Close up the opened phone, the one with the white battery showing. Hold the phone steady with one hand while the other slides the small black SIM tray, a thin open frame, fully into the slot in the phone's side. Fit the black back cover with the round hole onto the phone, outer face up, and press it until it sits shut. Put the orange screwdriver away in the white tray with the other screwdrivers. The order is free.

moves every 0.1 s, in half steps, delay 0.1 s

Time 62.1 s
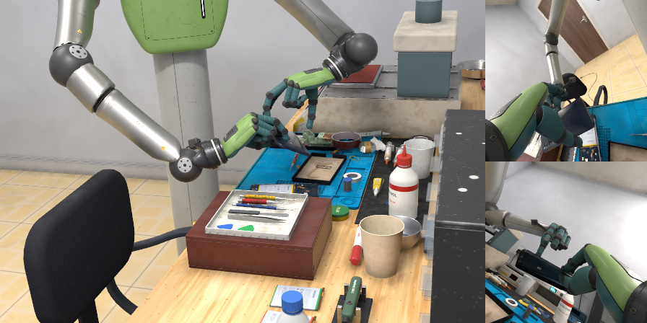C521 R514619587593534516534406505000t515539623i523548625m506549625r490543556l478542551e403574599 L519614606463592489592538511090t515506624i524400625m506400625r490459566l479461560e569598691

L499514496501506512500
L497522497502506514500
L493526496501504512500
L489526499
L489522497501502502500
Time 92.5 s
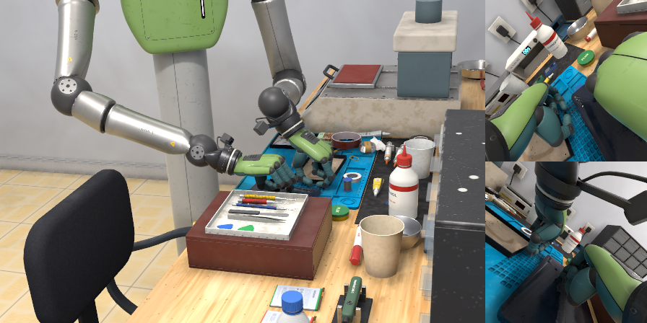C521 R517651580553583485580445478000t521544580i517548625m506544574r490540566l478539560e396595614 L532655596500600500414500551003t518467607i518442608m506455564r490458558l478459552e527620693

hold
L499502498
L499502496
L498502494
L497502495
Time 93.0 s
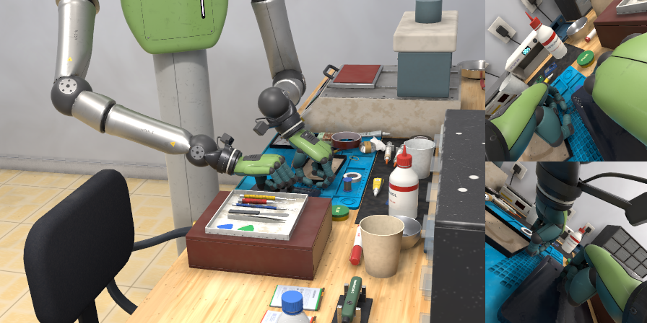C521 R517650580553583485580445478000t521544580i517548625m506544574r490540566l478539560e396595614 L531655596500600500414500551003t517467606i519442608m506455564r490458558l478459552e527620693

L496500493
L496500491
L495502489e510498489
L496502491e516496490
Ri500498499 L498500492
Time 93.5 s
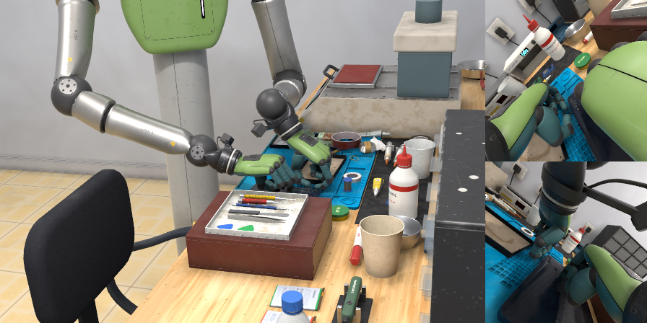C521 R517651580553583485580445478000t521544580i517548625m506544574r490540566l478539560e396595614 L530655594500600500414500551003t517466606i519441608m506455564r490458558l478459552e527620691

L498500494
Ri500497499
Ri499500500
Ri500499500
Ri500498499
Li500503498
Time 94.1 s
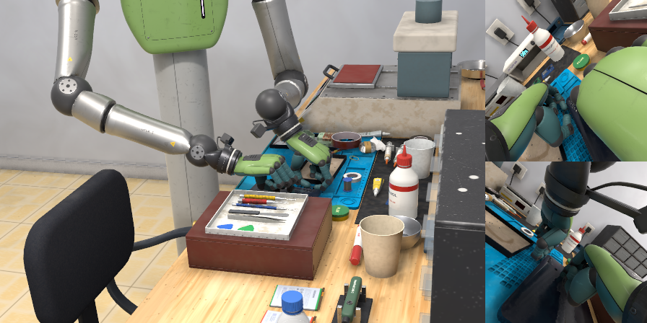C521 R517651580553583485580445478000t521544580i517548625m506544574r490540566l478539560e396595614 L530655593500600500414500551003t517466606i519441608m506455564r490458558l478459552e528620689

Lt500499500i500501500
Ri500497499 Lt500501500i500499500
Ri501495499 Lt500502500
Ri500497499 Lt500503500i500497500
Lt500503500i500497500
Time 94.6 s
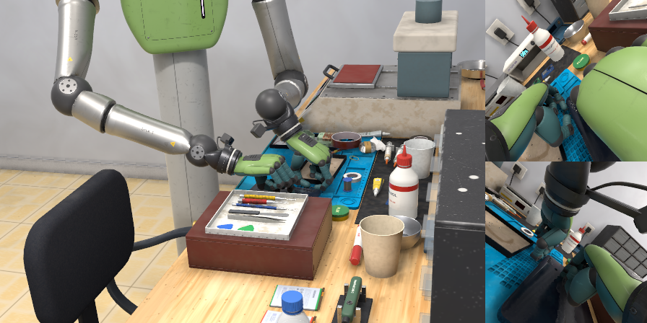C521 R517650580553583485580444478000t521544580i517548625m506544574r490540566l478539560e396595614 L530655593500600500414500551004t517467606i518441608m506455564r490458558l478459552e528620689

Lt500504500i500496500
Ri500499500 Lt500502500
hold
Li499499500
Li499499500
Ri500498499
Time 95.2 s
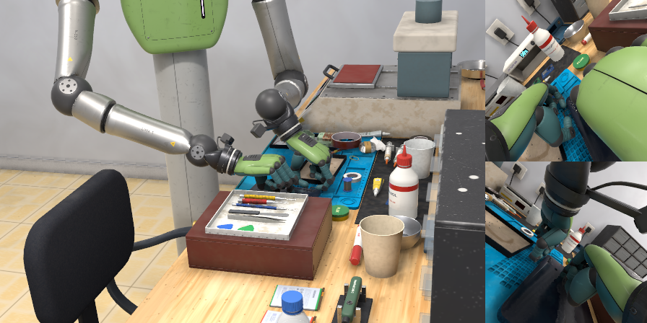C521 R517651580553583485580445478000t521544580i517548625m506544574r490540566l478539560e396595614 L530655593500600500414500551010t517471606i518436608m506455564r490458558l478459552e528620689

Li500499500m500501502r500500502l500500502
Ri500497499 Lm500501505r500501504l501502503
Ri500499500 L502500501m500500506l500501503
Ri500498499 L504500507m500500506r500500504l501502503
Ri500497499 L505502513m500500505r500499503l501502503
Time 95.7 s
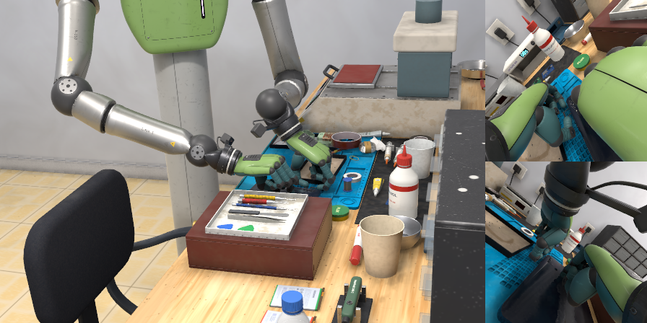C521 R517651580553583485580445478000t521544580i517548625m506544574r490540566l478539560e396595614 L530655593500600500414500551011t517471606i518435608m506456570r490459561l478460555e528620689

L508502516500498500500r500500502l501501503
Ri501496499 L508500516500494500500r500500502
L505500513500492500500
L504502507500494500500l500500501
L503502503r500501501l500500501
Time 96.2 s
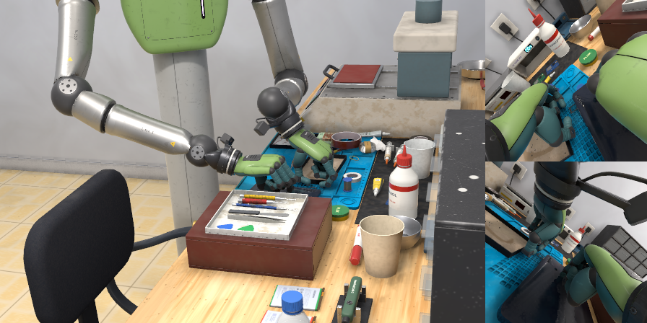C521 R517651580553583485580445478000t521544580i517548625m506544574r490540566l478539560e396595614 L532655597500600500412500548011t517471606i518435608m506456574r490459565l479461558e528620693

hold
L500500500
hold
R498518501i500496499 Lt500497500i500503500
R498522501 Lt500495500i500505500
R498526501 Li501505500
Ri500498499 Li501505500
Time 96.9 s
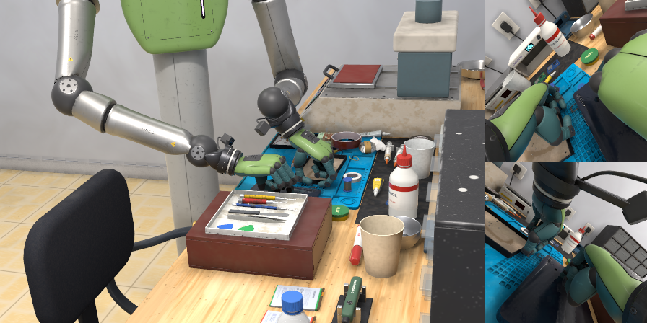C521 R517651580554583485580444478000t521544580i517547624m506544574r490540566l478539560e396595614 L532655598500600500412500547007t517469606i518437608m506456574r490460566l479461559e528620693

Li501505500
Ri500499500 L500502500t500498500i500505500
L500504500t500498500i500505500
Lt500497500i500505500
L501506498t501497500
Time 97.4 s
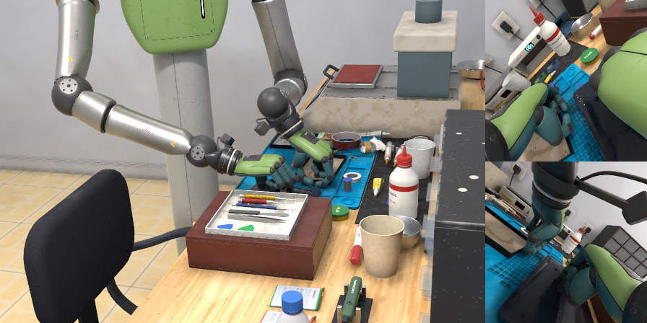C521 R517651580554583485580444478000t521544580i517547624m506544574r490540566l478539560e396595614 L532656598500600500412500547000t517465606i519446608m507456574r490460566l479461559e528620693

Lt500497500
L499504498t500497500
L498502494t500496500
L497500490t500495500
L495500487t501499499i501503499
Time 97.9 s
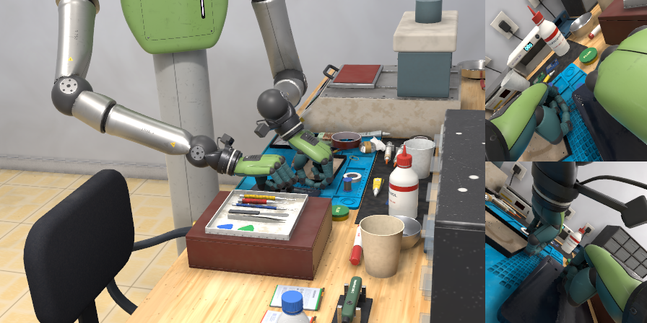C521 R517651580554583485580444478000t521544580i517548624m506544574r490540566l478539560e396595614 L532656597500600500412500547000t517460607i519448609m507456574r490460566l479461559e527620693

L495500487t501498498i501504498m500500498r500500498l500499498
L495498487m500500497r500500497l501500498
Ri500498499 L497498488m500500497r500500497l501500497
L497498488t500498499m500500497r500500497l501499498e507498486
Ri500498499 L497500490r500499498e515496486
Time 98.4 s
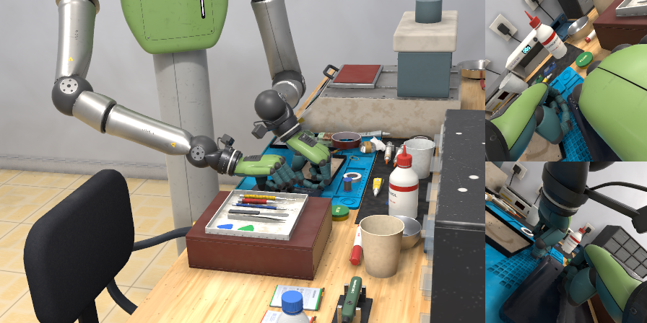C521 R517651580554583485580444478000t521544580i517549625m506544574r490540566l478539560e397595614 L530656594500600500412500547000t518460606i520449608m507456571r490460563l479461557e526620690

Ri500497499 L497500490m500500498l500499499e510496489
L496500491r500499499e501498489
L496500491
Ri500498499 L496500491t501495498i501505497
Lt502490494i502510493
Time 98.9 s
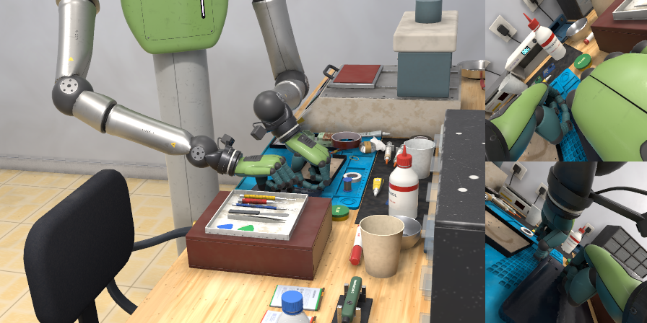C521 R517651580554583485580444478000t521544580i517549625m506544574r490540566l478539560e397595614 L530656592501600500412500547000t517460606i519449608m507456568r490459561l479460555e528619687

Ri500497499 L497500495t502485490i503514489m500500498r500500498l500500498
L498500501m500500497r500500497
L502496508m500500497l500499498
L505490513m500500497r500499498l500499498
L508484516m500499498r500499498
L507484513m500499498l500499498
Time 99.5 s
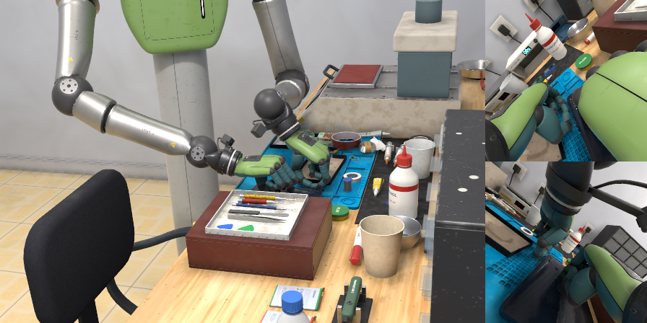C521 R517651579554583485580444478000t521544580i517549625m506544574r490540566l478539560e397595614 L530655593500600500412500547000t517460606i519449608m507456565r490459558l478459553e529619689

L506484507r500499498
hold
hold
Ri500496498 Lt502487492i503513491m500499498r499499499l500500499
L500500500t502491495i502509494m500499497r499499498l500499498
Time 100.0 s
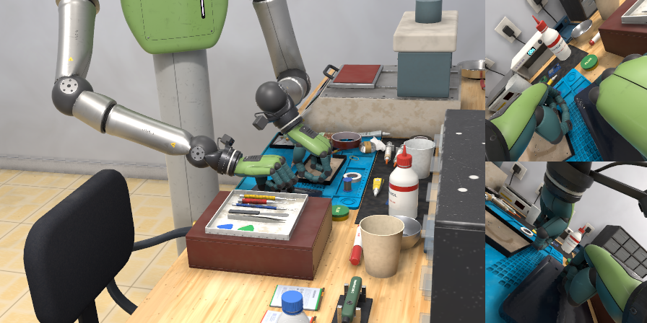C521 R517651579554583485580444478000t521544580i517549625m506544574r490540566l478539560e397595614 L531652596500600500412500547000t517460606i519449608m507455563r490457556l478458551e529619690

L500498500t501495497i501505496m500500498
L502484501t500502502i500497501m500501502r500501501l500501501
L505466503t497517508i497480507m500502508r500503507l502504504
R497518503 L512442507500502500500t496529509i496468508m499501512r500503510l501503508
R495508503 L524422512500508500500t498526506i497472506r500501507e532490496
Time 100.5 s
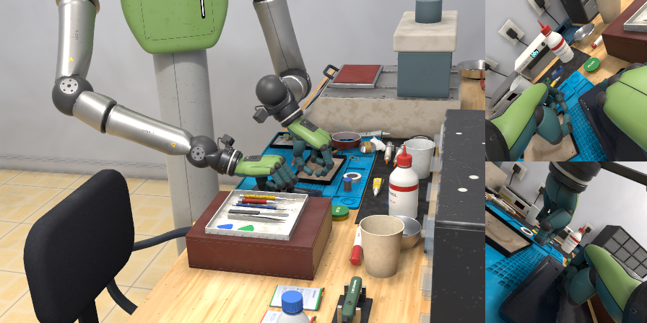C521 R517651579554583485580444478000t521544580i517549625m506544574r490540566l478539560e397595614 L532646597500600500412500547007t516469612i517437613m507456566r490459558l478460552e530619690

R492490508i500498499 L545410515501520502500t500516502m500500506r500500503l500500504e558482501
R489468513 L566406516501530502500r500500502e575474509
R484448519i500499499 L577406517500534500500t500502500i500499500r500500502l501500502e582468514
R483440523 L581406518500536500500r500500502e585460517
R484450519i499503501 L583406518500538500500
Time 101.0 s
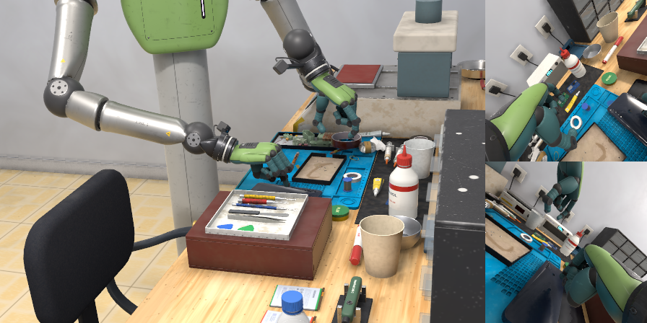C521 R514643583552584485581446477000t521543580i518544623m506544574r490540566l478539560e391595615 L547622601500600500425500567040t515491616i515415617m506457574r490459565l479461558e546614691

R489466513 L583404518500538500500l500500501
R496482507i499504502 L584406520500538500500
R499494502i500502501 L577412519500536500500
L562428515500530500500
L541452508500520500500
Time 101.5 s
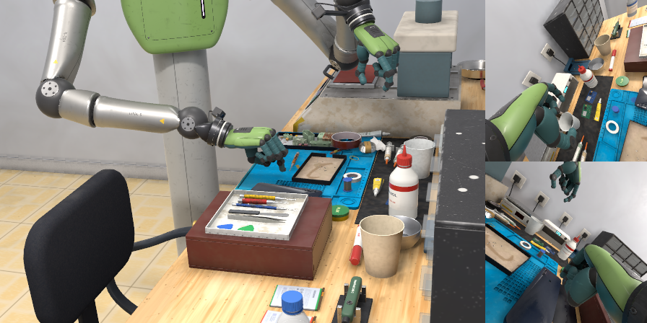C521 R512636585552584485581446477000t521544580i517548625m506544574r490540566l478539560e386596616 L569597606500600500452500588040t515491615i515415617m506457574r490459566l478461559e566601695

L522474505500510500500
hold
hold
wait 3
L499502498
hold
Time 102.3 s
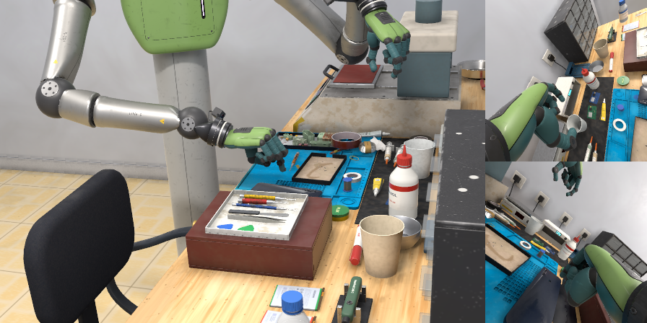C521 R512636585552584485581446477000t521544580i518548625m506544574r490540566l478539560e386596616 L573592607500600500458500591040t515491615i515415617m506457574r490459566l478461559e570597695

L500502500
hold
hold
Ri499501500
Rt500500508i499509503
Rt498492529i497528505
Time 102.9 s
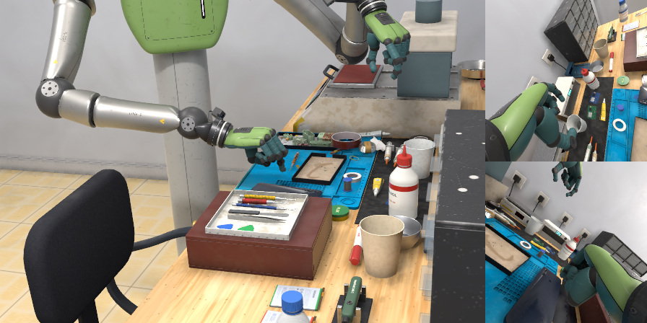C521 R512636585552584485581446477000t521544580i517548624m506544574r490540566l478539560e386596616 L573593606500600500458500591040t515491615i515415617m506457574r490459566l478461559e570597695

Rt496468542i498545502
Rt495451533i499545497l501500500
Rt497455514i501531495
Rt498472500i500515496
hold
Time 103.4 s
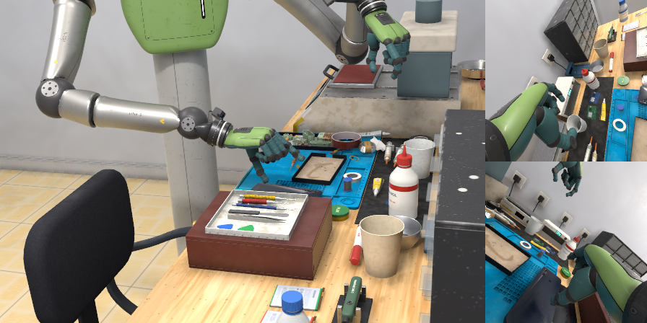C521 R512636585552584485581446477058t516499625i515600625m506544574r490540566l478539560e386596616 L573593606500600500458500591040t515491615i515415617m506457574r490459566l478461559e570597695

hold
R504500515501500502500t500505501i500498501
R509502535502500506500t500512501i500492502
R514502560503500512500t500514500i500489501
R519504580504500515500t500512496i500489500
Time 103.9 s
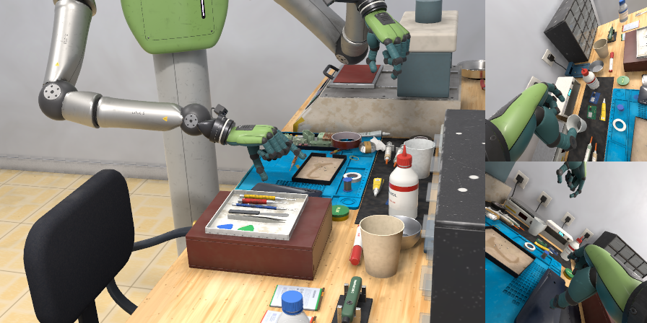C521 R513637590550586486582448477059t515497625i515598626m506544574r490540566l479539560e387598618 L573593606500600500458500591040t515491615i515415617m506457574r490459566l478461559e570597695

R521504590505500517500t500510490i500493498e527534539
R522504591505500517500t501512483i500492490
R522502591505500517500i501488483
R522504591506500517500t501511492i501489485
R523504589505500517500t500511497i501490491
